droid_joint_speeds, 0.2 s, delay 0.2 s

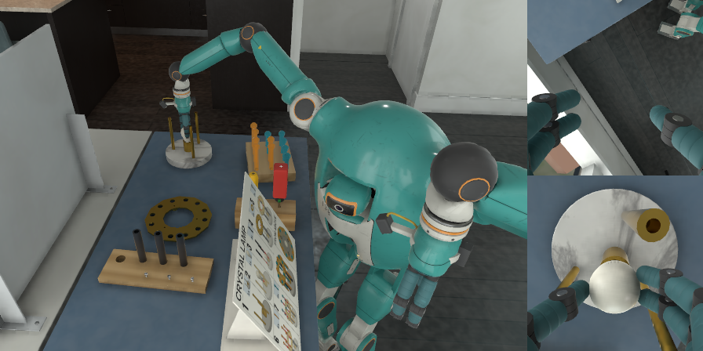R joints 52 123 -88 78 135 -59 71, 204 -733 119, -1 0 -100, -43 -90 0, 40, tips 0 -31 146, 12 26 147, -12 27 147. L joints 127 92 -76 97 -63 115 -125, 399 356 413, 1 0 -100, -96 -28 -1, 60, tips 0 39 145, 12 -38 146, -12 -38 146. Torso joints 457. Base. Camera 829 515 933, -50 -62 -60, -79 62 2

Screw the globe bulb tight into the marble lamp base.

[-0.02, -0.02, 0.03, -0.02, 0.00, -0.02, 0.17, 0.83, 0.000, 0.008, -0.003, 0.000, -0.006, -0.003, 0.000, -0.008, -0.001, 0.00, 0.00, 0.00, 0.00, 0.00, 0.00, 0.00, 0.52, 0.000, 0.000, 0.000, 0.000, 0.000, 0.000, 0.000, 0.000, 0.000, 0.000, 0.000, 0.000, 0.00]
